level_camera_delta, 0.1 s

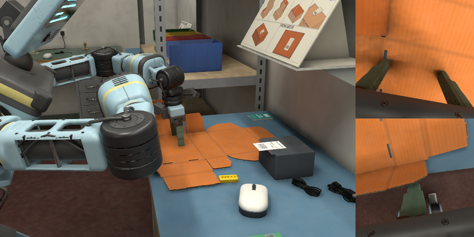R -114 418 901, 20 97 14, 24 9 -97, 0. L -13 459 1142, 9 100 2, 22 0 -97, 90. Base. Camera 474, -1 32 95, 100 3 0

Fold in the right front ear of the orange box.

R505514503499500504500 L500507500499500500500 B500500500
